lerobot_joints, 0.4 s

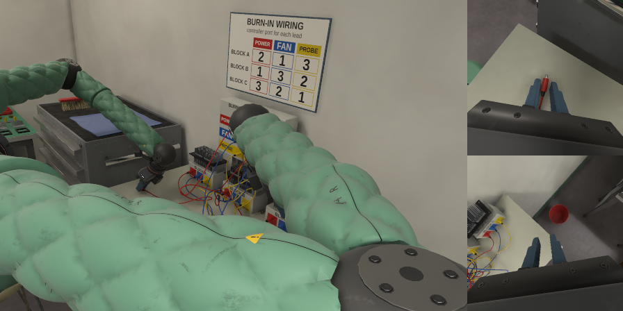R joints 126 75 -122 136 -107 87 -85, 595 -402 1089, 34 -24 -91, -57 -82 0, 20. L joints 93 45 -121 114 -101 97 0, 624 312 818, -19 54 -82, 95 33 0, 20. Torso joints 679. Base. Camera 69 -782 1476, 64 66 -39, 74 -67 6
{"right_j1.pos": 125.7, "right_j2.pos": 74.9, "right_j3.pos": -121.6, "right_j4.pos": 136.1, "right_j5.pos": -106.9, "right_j6.pos": 87.4, "right_j7.pos": -85.5, "right_grip.pos": 19, "left_j1.pos": 92.6, "left_j2.pos": 45.4, "left_j3.pos": -120.8, "left_j4.pos": 113.7, "left_j5.pos": -101.3, "left_j6.pos": 97.4, "left_j7.pos": -0.3, "left_grip.pos": 18, "t1.pos": 679.2, "forward.pos": 0.0, "left.pos": 0.0, "turn_left.pos": 0.0}

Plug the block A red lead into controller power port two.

{"right_j1.pos": 125.7, "right_j2.pos": 74.9, "right_j3.pos": -121.6, "right_j4.pos": 136.1, "right_j5.pos": -106.8, "right_j6.pos": 87.4, "right_j7.pos": -85.5, "right_grip.pos": 19, "left_j1.pos": 92.5, "left_j2.pos": 45.6, "left_j3.pos": -120.7, "left_j4.pos": 113.7, "left_j5.pos": -101.3, "left_j6.pos": 97.1, "left_j7.pos": -0.5, "left_grip.pos": 0, "t1.pos": 679.2, "forward.pos": 0.0, "left.pos": -0.1, "turn_left.pos": 0.0}
